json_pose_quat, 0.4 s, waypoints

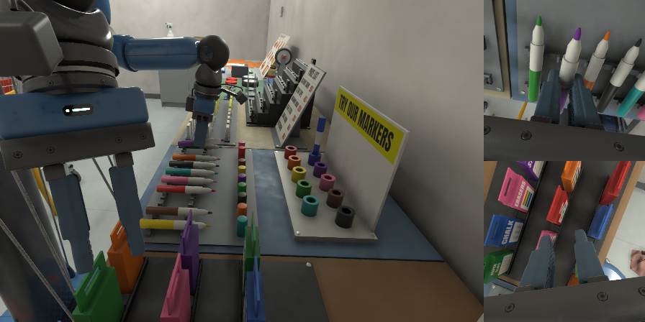R 353 -379 175, 22 -38 -90, -86 -50 0, 27. L 355 123 52, -16 1 -99, 2 -100 -1, 15. Base. Camera 453 -543 346, 2 88 -47, 100 0 5
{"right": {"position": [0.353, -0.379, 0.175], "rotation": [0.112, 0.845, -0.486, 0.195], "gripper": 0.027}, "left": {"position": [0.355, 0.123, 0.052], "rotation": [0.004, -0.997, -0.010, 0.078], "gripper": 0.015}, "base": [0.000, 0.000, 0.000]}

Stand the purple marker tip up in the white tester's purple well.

{"right": {"position": [0.352, -0.379, 0.175]}, "left": {"position": [0.432, 0.098, 0.111], "rotation": [0.021, -0.988, -0.033, -0.148], "gripper": 0.000}}
